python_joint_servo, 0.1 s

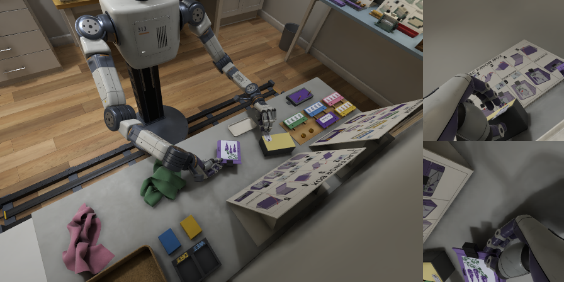R joints 53 9 -27 57 65 -80 99, 696 -7 48, -1 98 -17, 28 -16 -95, 0, tips 14 38 124, 23 51 125, 6 52 125, -10 43 56, -22 42 51. L joints 12 32 -8 95 92 -13 -57, 666 267 59, 79 -30 -53, -50 18 -85, 28, tips 15 -23 125, 24 -66 126, 6 -66 125, -10 -40 66, -21 -39 59. Torso joints 584. Base. Camera 964 -326 802, -41 38 -83, 55 83 11
right.servo_j([0.928, 0.153, -0.467, 0.996, 1.139, -1.390, 1.728])
right.gripper.move(0.000)
right.move_thumb(0.014, 0.038, 0.124)
right.move_index(0.023, 0.051, 0.125)
right.move_middle(0.006, 0.052, 0.125)
right.move_ring(-0.010, 0.043, 0.056)
right.move_little(-0.022, 0.042, 0.051)
left.servo_j([0.214, 0.550, -0.141, 1.654, 1.599, -0.223, -0.988])
left.gripper.move(0.028)
left.move_thumb(0.015, -0.023, 0.125)
left.move_index(0.024, -0.066, 0.126)
left.move_middle(0.006, -0.066, 0.125)
left.move_ring(-0.010, -0.040, 0.066)
left.move_little(-0.021, -0.039, 0.059)
torso.move(0.584)
base.move(0.000, 0.000, 0.000)

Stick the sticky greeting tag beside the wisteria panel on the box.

right.servo_j([0.927, 0.153, -0.467, 0.996, 1.139, -1.390, 1.728])
right.move_thumb(0.015, 0.049, 0.120)
right.move_index(0.021, 0.044, 0.122)
right.move_middle(0.005, 0.048, 0.123)
right.move_ring(-0.011, 0.042, 0.056)
right.move_little(-0.021, 0.041, 0.052)
left.servo_j([0.246, 0.534, -0.154, 1.622, 1.595, -0.227, -0.999])
left.gripper.move(0.025)
left.move_thumb(0.015, -0.027, 0.125)
left.move_index(0.024, -0.067, 0.125)
left.move_middle(0.006, -0.067, 0.125)
left.move_ring(-0.011, -0.040, 0.066)
left.move_little(-0.021, -0.039, 0.060)
